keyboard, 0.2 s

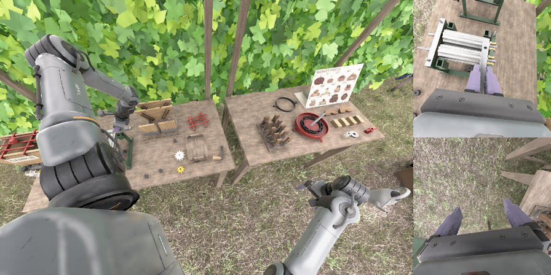R 465 681 75, 0 100 0, -54 0 84, 94. L -547 695 456, -63 77 -14, -21 0 98, 15. Base. Head 57 60. Camera 904, 0 87 50, 100 0 0

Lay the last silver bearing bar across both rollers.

L> a44 f5 w5 x15
